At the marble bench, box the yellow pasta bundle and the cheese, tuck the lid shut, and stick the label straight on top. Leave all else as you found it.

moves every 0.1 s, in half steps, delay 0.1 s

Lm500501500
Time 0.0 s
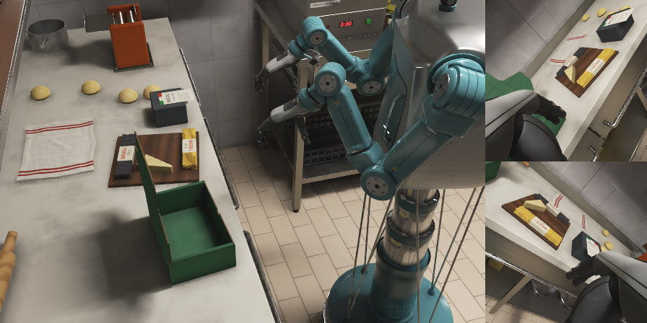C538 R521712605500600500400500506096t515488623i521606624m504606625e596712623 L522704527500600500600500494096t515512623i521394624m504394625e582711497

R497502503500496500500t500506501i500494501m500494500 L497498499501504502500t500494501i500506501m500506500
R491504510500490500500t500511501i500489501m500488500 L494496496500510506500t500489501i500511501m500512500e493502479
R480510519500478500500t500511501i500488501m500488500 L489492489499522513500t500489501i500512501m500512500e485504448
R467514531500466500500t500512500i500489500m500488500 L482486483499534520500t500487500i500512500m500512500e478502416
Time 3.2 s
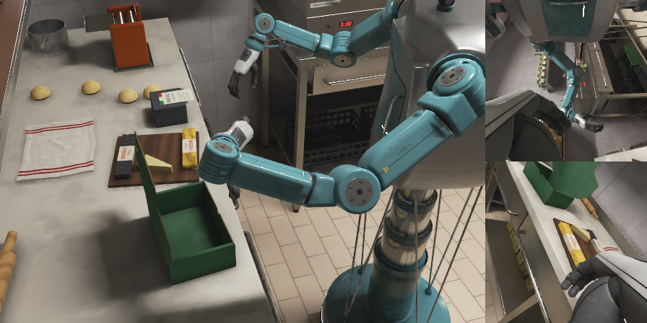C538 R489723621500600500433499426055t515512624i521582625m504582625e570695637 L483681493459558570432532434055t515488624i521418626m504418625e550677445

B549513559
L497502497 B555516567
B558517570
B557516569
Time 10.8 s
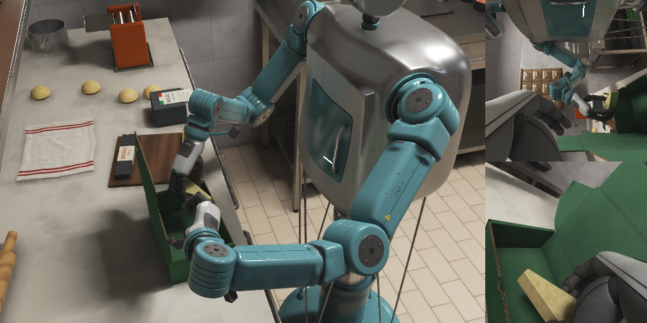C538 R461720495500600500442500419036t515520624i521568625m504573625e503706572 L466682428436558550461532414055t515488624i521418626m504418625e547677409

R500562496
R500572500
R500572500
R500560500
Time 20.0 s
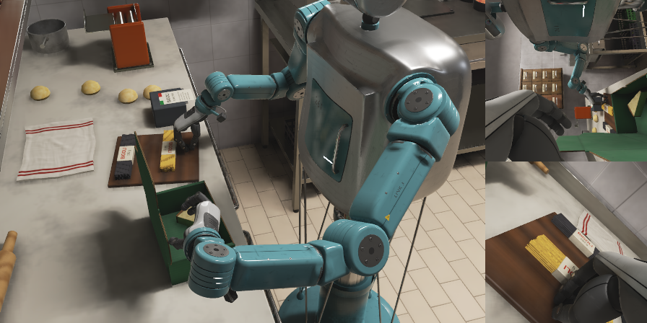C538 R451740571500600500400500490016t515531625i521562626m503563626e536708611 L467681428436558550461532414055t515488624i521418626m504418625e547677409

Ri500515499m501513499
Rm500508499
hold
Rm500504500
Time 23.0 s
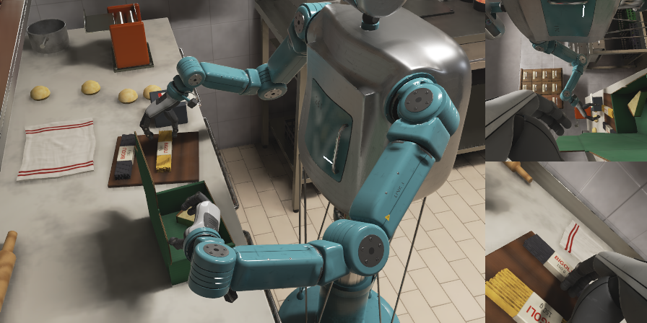C538 R433727570500600500400500492055t515512625i521581625m504582625e515704607 L467681428436558550461532414055t515488624i521418626m504418625e547677409

R500518500
R500532500
R498542501500498500500
R500546500
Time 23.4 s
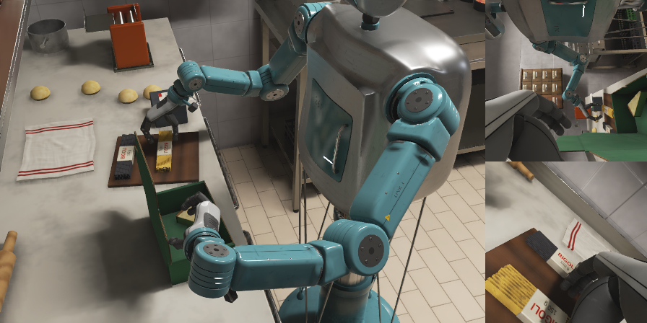C538 R432734570500600500400500491055t515512625i521581625m504582625e517705606 L467681428436558550461532414055t515488624i521418626m504418625e547677409

R500544500
R499534498
R500524500
R500512500
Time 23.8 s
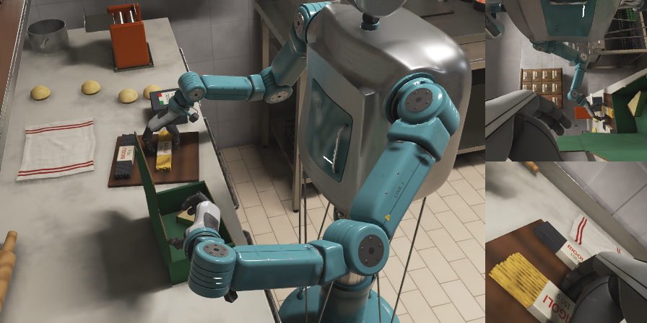C538 R432740569500600500400500491055t515512625i521581625m504582625e519707605 L466681428436558550461532414055t515488624i521418626m504418625e547677409

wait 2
R500500500
hold
Rt500505500i500495500m500495500
hold
Ri500495500m500495500
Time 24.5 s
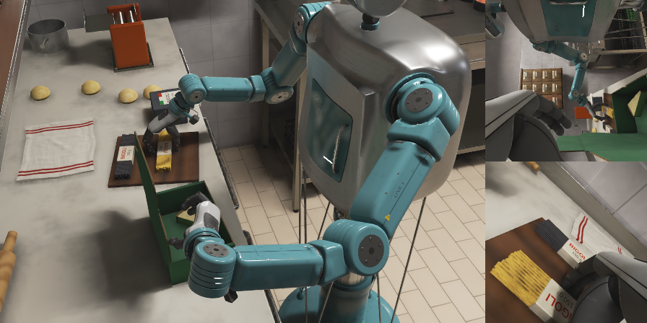C538 R432740569500600500400500491050t515514625i521579625m504579625e519707605 L467681428436558550461532414055t515488624i521418626m504418625e547677409

Rt500504500i500495500m500495500
Rt500505500i500495500m500495500
Ri500495500m500495500
Rt500502499i500499500m501500500
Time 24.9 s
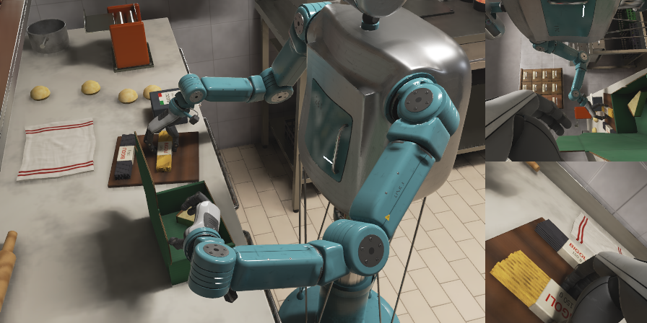C538 R432740569500600500400500491040t515518625i521573626m504573625e519707605 L466681428436558550461532414055t515488624i521418626m504418625e547677409

Rt501506498i500497499m500499499
Rt501511498i499495499m500498499
Rt501512498i499493499m500496499
hold
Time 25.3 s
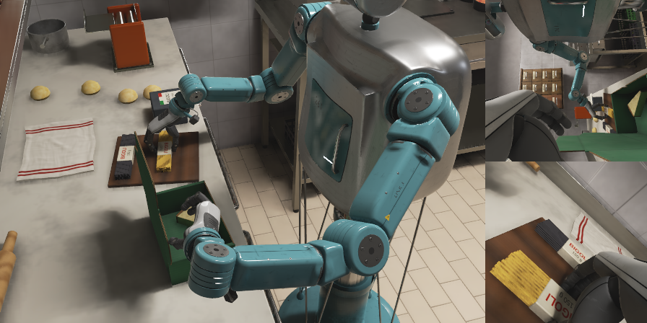C538 R432740569500600500400500491038t515520624i521573625m504573625e519707605 L466681428436558550461532414055t515488624i521418626m504418625e547677409

Rt500511498i500492498m500495499
Ri500492498
hold
hold
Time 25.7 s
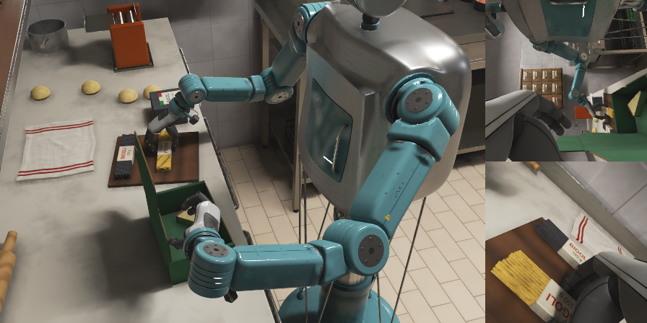C538 R432740569500600500400500491037t515520624i521572625m504572625e519707605 L466681428436558550461532414055t515488624i521418626m504418625e547677409

R500486500
R500470500
R500448496
R505434485500498500500
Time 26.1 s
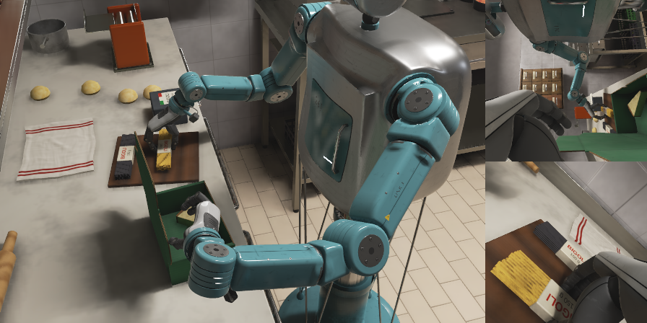C538 R432736569500600500400500491037t515520624i521572625m504572625e518706606 L466681428436558550461532414055t515488624i521418626m504418625e547677409

R512428461500492500500
R521430435500488500500
R528436415500484500500
R534446404500480500500
